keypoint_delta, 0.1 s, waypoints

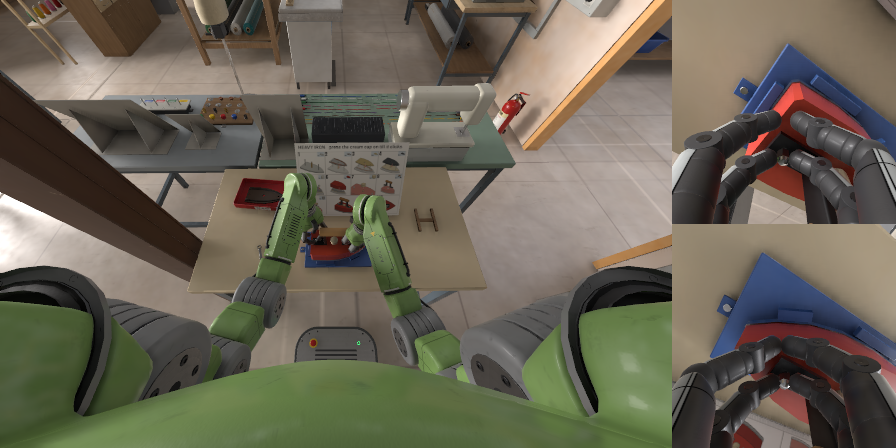R 72 738 341, -6 99 9, -83 0 -56, 0, tips 18 -9 144, 18 6 144, -18 11 146, -18 -11 146. L -83 738 371, 6 99 -10, 82 0 57, 6, tips 18 12 146, 18 -10 146, -18 -13 146, -18 13 146. Base. Head 0 60. Camera 827, 0 87 50, 100 0 0

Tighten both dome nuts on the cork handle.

R502499501513500511482499485t500490502i500514503m500505501r500495500 L500500499507499507493499494t500504501i500494501m500498500r500503500 B500500500 E500499
